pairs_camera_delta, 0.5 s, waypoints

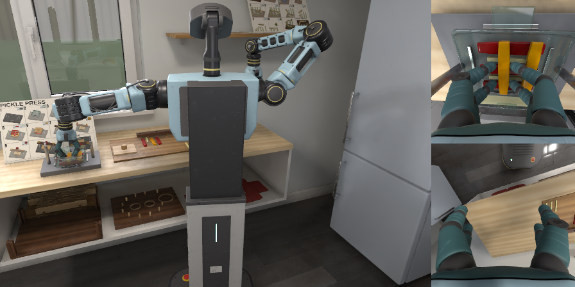R 175 -239 1470, -1 93 38, -100 3 -9, 112, tips 19 -66 131, 19 66 131, -19 66 131, -19 -66 131. L -684 57 1426, -7 93 35, 92 -7 37, 22, tips 19 19 131, 19 -19 131, -19 -19 131, -19 19 131. Base. Camera 656, 1 -92 -38

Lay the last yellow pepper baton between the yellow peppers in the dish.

R: position x=+0 y=+0 z=+0 rotation rx=+0.0 ry=+0.0 rz=+0.1 ring ring_x=+0 ring_y=+0 ring_z=+0 | L: position x=-15 y=-4 z=-8 rotation rx=-5.7 ry=-5.6 rz=+13.5 grip=+2 thumb thumb_x=+0 thumb_y=+1 thumb_z=+0 index index_x=+0 index_y=-1 index_z=+0 middle middle_x=+0 middle_y=+0 middle_z=+0 ring ring_x=+0 ring_y=+1 ring_z=+0 | base forward=+0 left=+0 turn_left=+0.0
